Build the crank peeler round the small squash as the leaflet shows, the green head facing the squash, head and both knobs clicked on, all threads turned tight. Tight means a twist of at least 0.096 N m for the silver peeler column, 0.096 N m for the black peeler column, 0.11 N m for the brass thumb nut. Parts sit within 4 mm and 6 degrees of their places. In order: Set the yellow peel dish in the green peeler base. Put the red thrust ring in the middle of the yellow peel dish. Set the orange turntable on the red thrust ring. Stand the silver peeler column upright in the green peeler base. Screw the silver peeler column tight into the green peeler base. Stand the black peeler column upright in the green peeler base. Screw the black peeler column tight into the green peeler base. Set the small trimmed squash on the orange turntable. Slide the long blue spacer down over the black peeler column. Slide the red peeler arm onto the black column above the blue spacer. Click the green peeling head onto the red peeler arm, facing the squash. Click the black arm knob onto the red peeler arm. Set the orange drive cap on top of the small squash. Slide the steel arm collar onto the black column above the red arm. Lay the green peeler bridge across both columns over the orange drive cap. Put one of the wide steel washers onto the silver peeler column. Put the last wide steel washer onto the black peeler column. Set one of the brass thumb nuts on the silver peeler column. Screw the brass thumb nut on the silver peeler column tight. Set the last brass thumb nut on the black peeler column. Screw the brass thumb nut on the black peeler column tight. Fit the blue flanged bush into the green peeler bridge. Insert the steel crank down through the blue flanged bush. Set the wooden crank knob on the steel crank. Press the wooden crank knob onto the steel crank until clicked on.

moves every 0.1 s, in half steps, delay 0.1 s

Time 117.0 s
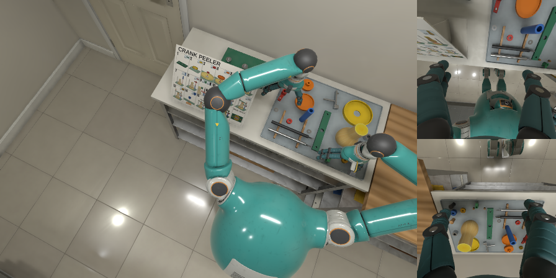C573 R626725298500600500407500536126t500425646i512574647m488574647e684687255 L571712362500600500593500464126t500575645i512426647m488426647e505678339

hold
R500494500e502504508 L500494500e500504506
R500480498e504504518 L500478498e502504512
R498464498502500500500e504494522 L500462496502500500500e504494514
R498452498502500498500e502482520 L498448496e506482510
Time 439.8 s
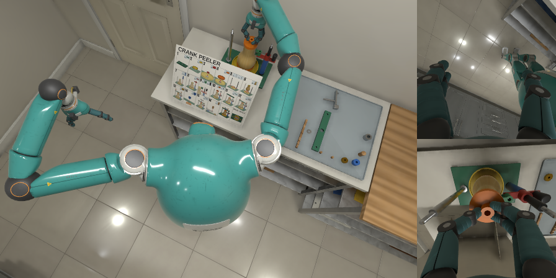C573 R547727445500600497591499459012t500484645i512514646m488514647e572683378 L379716334500600500600500510126t500575645i512426647m488426647e359679266

R500504500
R500506500
R500506500
R500506500
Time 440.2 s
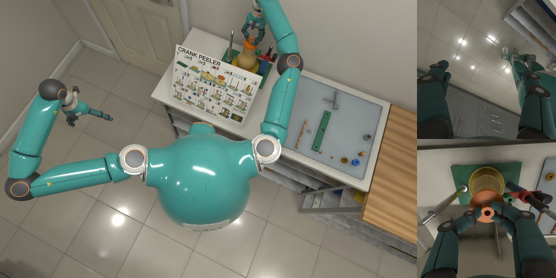C573 R548728445499600496591499459012t500484645i512514646m488514647e572683378 L379716334500600500600500510126t500575645i512426647m488426647e359679266

R500508500
R500510500
R500510500
R500508500
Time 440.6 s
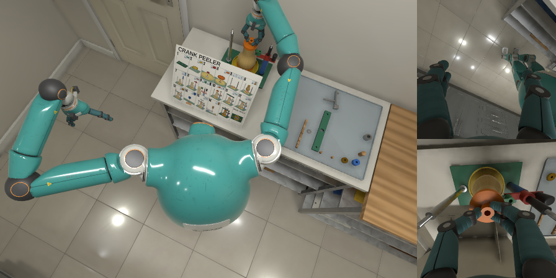C573 R548729445499600496591499459012t500484645i512514646m488514647e572684378 L379716334500600500600500510126t500575645i512426647m488426647e359679266

R500506500
R500504500
R500504500
R500504500
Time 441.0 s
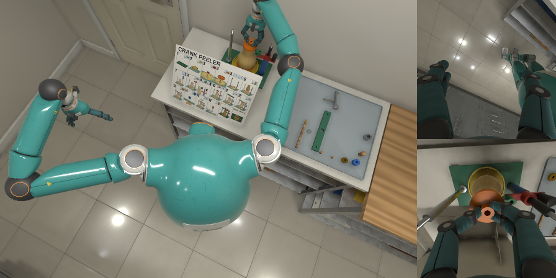C573 R548731445499600496591499459012t500484645i512514646m488514647e573685378 L379716334500600500600500510126t500575645i512426647m488426647e359679266

hold
R500506500
hold
R500500500
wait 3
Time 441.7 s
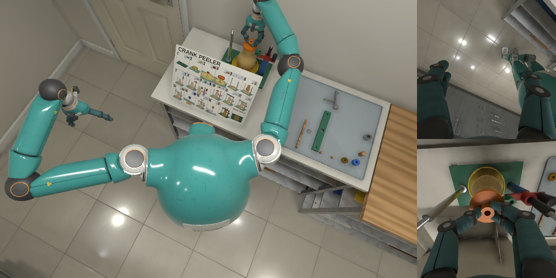C573 R547731445499600496591499459012t500485645i512514646m488514647e573685378 L379716334500600499600500510126t500575645i512426647m488426647e359679266

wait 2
Rt500512496i500493498m500490496
Rt500503499i500498499m500497499
Rt500499500i500501500m500501500
R502502500t500498500i500502500m500502500
Rt500497500i500503500m500503500
Rt500496500i500505500m500505500
Rt500486499i500514500m500515499
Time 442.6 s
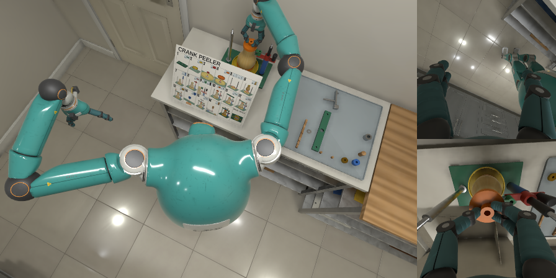C573 R548731445499600496591500459017t500482646i512516646m488516647e573685378 L379716334500600500600500510126t500575645i512426647m488426647e359679266

Rt500481499i500515500m500520498
Rt500482499i500514500m500517499
Ri500510501m500506500
Rt500501501i500507501m500499501
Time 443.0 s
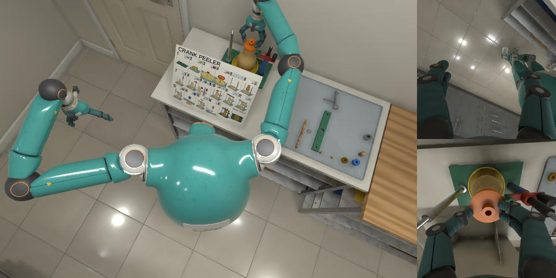C573 R548731445499600496591499459049t500465645i512529646m488533646e573685378 L379716334500600500600500510126t500575645i512426647m488426647e359679266

Rt500505501
R500496502
R500478502t500503500
R500456502i500498500m500499500
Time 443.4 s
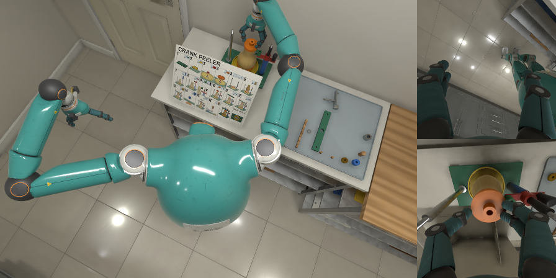C573 R548731445499600496591499459051t500466646i512535647m488532647e573685378 L379716334500600500600500510126t500575645i512426647m488426647e359679266

R500440500i500496500
R500434500
R500440502
R500454502
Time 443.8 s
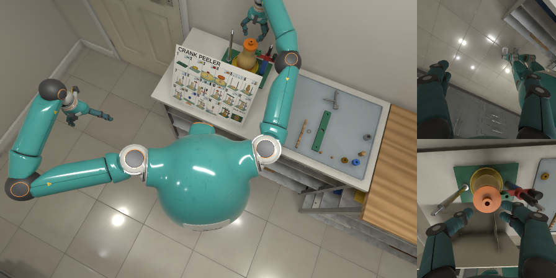C573 R548719446499600496591500459048t500467645i512533647m488532647e567679378 L379716334500600500600500510126t500575645i512426647m488426647e359679266

R500470500
R500482500
R500492500
hold
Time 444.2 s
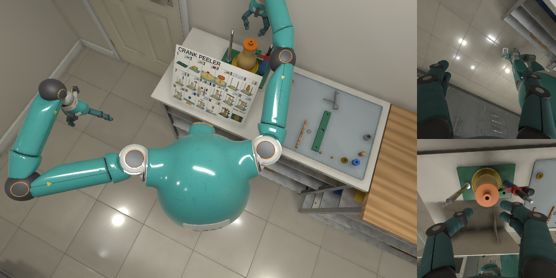C573 R548711446499600496591499459048t500467645i512532647m488532647e562675378 L379716334500600500600500510126t500575645i512426647m488426647e359679266

R500500500
hold
B500499500
B497495500
B492487501
B487478502
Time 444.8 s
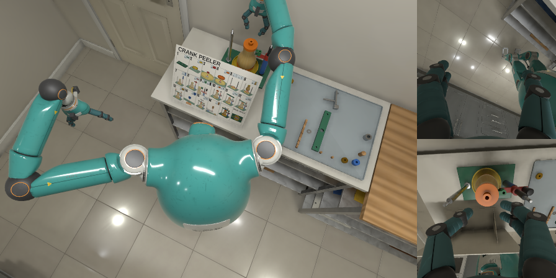C573 R548711446499600496591499459048t500467645i512532647m488532647e562675378 L379716334500600500600500510126t500575645i512426647m488426647e360679266

B483473503
B482471503
B484474502
B488480501
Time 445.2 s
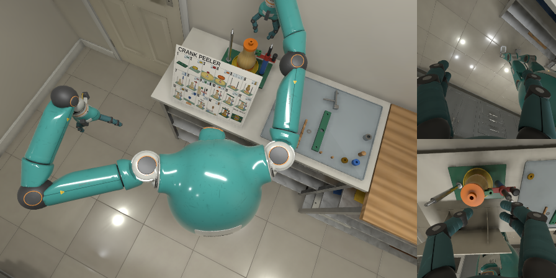C573 R559711440499600496592499460048t500467645i512532647m488532647e573675373 L391716327500600500599500511126t500575645i512426647m488426647e371679259

B493488501
hold
hold
hold
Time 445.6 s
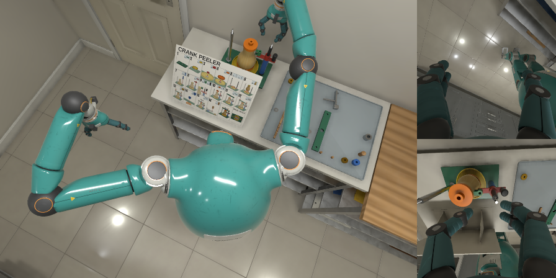C573 R565711437499600496592500460048t500467645i512532647m488532647e579675370 L397716324500600500599500511126t500575645i512426647m488426647e378679256

hold
hold
hold
hold
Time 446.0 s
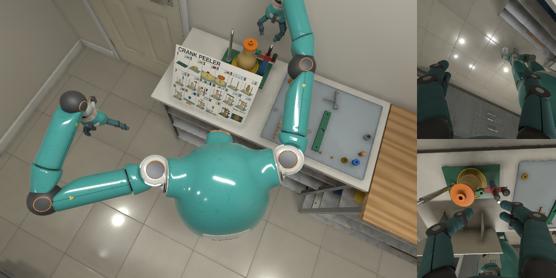C573 R564711438499600496592499460048t500467645i512532647m488532647e579675370 L397716325500600500599500511126t500575645i512426647m488426647e377679256

hold
R510502498500506500500
R522506496500514500500
R536510496500524500500
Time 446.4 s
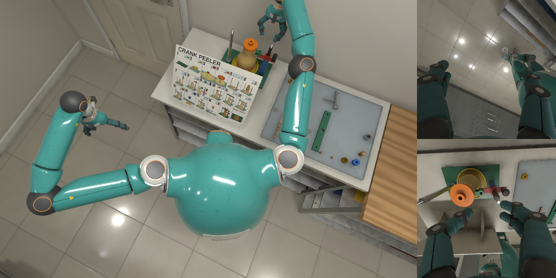C573 R566711437499600496590499457048t500467645i512532647m488532647e582676370 L396716325500600500599500511126t500575645i512426647m488426647e377679256

R544514494500532500500
R550516492500536500500
R554516492500536500500
R554516490500538500500
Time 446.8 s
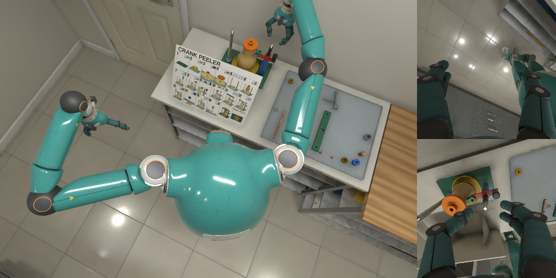C573 R574714436498600497580499440048t500467645i512532647m488532647e590677368 L396716325500600500599500511126t500575645i512426647m488426647e377679256

R554518488500538500500
R552516486500538500500
R552516486500538500500
R550516484500536500500
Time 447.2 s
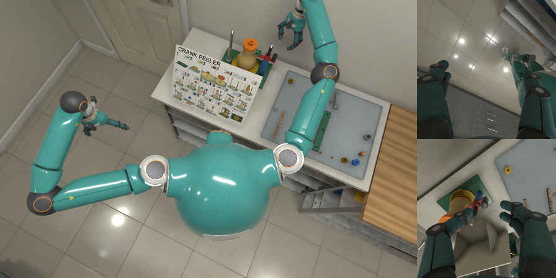C573 R587718433497600498557499418048t500467645i512532647m488532647e603679363 L397716325500600500599500511126t500575645i512426647m488426647e377679256

R550518482500536500500
R548518480500538500500
R548516480500538500500
R548516478500538500500
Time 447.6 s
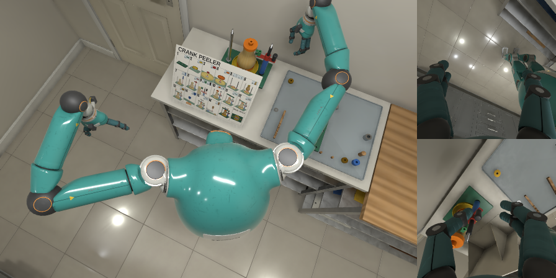C573 R597721430497600499534500406048t500467645i512532647m488532647e611680359 L397716325500600500599500511126t500575645i512426647m488426647e377679256

R548516476500538500500
R546518474498536500500
R544518474498536500500
R544518472500538500500
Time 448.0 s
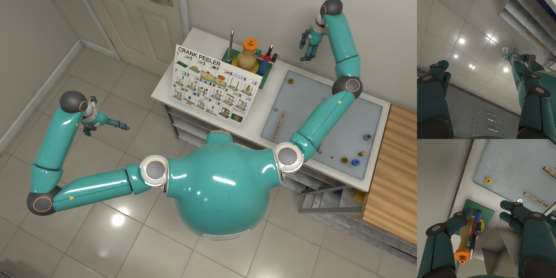C573 R607725425497600500507500400048t500467645i512532647m488532647e620682353 L397716325500600500599500511126t500575645i512426647m488426647e377679256

R544516472500538500500
R544516470500536500500
R544518468500538500500
R542518466500538500500
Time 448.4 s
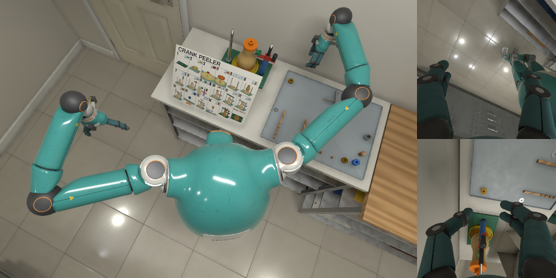C573 R617729419497600500478500402048t500467645i512532647m488532647e627683345 L397716325500600500599500511126t500575645i512426647m488426647e377679256

R540518466498536500500
R540518464498536500500
R540518464500538500500
R540518464500538500500
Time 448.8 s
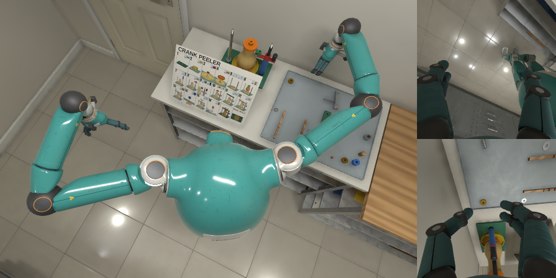C573 R627733410497600501449500414048t500467645i512532647m488532647e635683334 L396716325500600500599500511126t500575645i512426647m488426647e377679256

R542518464498538500500
R540518462498536500500
R540518464500536500500
R540518462500538500500
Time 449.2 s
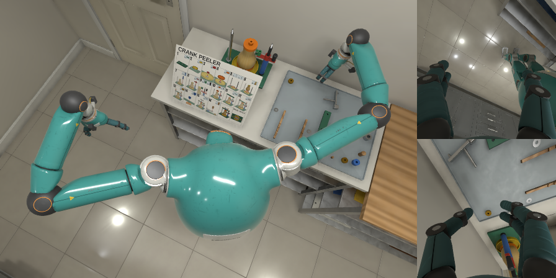C573 R635737403498600501429500430048t500467645i512532647m488532647e639683328 L397716325500600500599500511126t500575645i512426647m488426647e377679256

R540518464500538500500
R540518464498538500500
R540518464498538500500
R540518464500536500500
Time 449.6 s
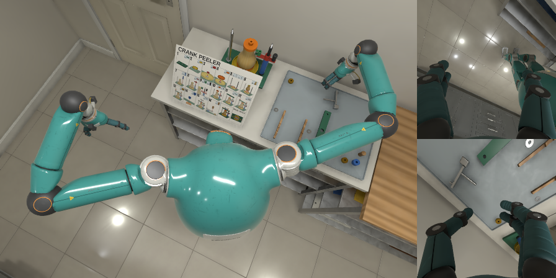C573 R644740395499600502412500453048t500467645i512532647m488532647e642682319 L397716325500600500599500511126t500575645i512426647m488426647e377679256

R540516464500536500500
R540516462498538500500
R540518464498538500500
R540518464500536500500
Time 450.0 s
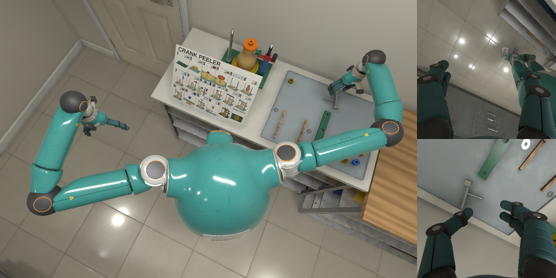C573 R654745386499600501401499483048t500467645i512532647m488532647e644680310 L397716325500600500599500511126t500575645i512426647m488426647e377679256

R540518464500538500500
R542518462500538500500
R542518464500536500500
R540518464498536500500
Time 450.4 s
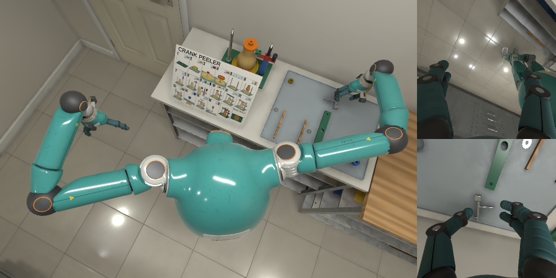C573 R661748379500600502400499508048t500467645i512532647m488532647e644679305 L397716325500600500599500511126t500575645i512426647m488426647e377679256

R540518464498538500500
R540518464500538500500
R540518464500538500500
R540518462500538500500e502502482
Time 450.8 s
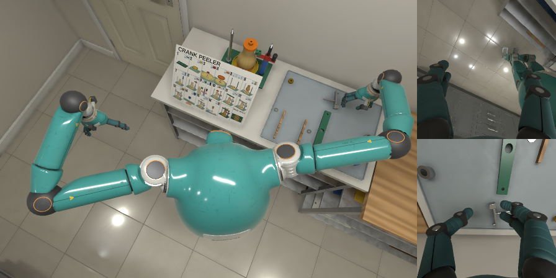C573 R670752371500600501407500536048t500467645i512532647m488532647e644678301 L397716325500600500599500511126t500575645i512426647m488426647e377679256

R542518464498538500500
R542516464498536500500
R540518464500536500500
R540518464500538500500
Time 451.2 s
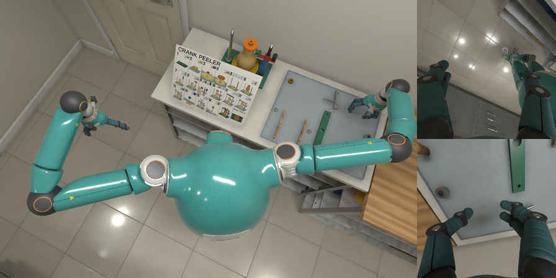C573 R679756363500600500421500561048t500467645i512532647m488532647e645678299 L397716325500600500599500511126t500575645i512426647m488426647e377679256

R540518464500538500500
R540518464500538500500
R540518462498538500500
R540518464498536500500
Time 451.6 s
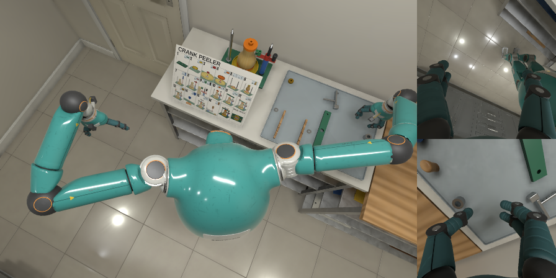C573 R689760353500600501444500583048t500467645i512532647m488532647e645678298 L397716325500600500599500511126t500575645i512426647m488426647e377679256

R540518466500534500500
R536516468500532500500
R530512474500528500500
R520508482500520500500
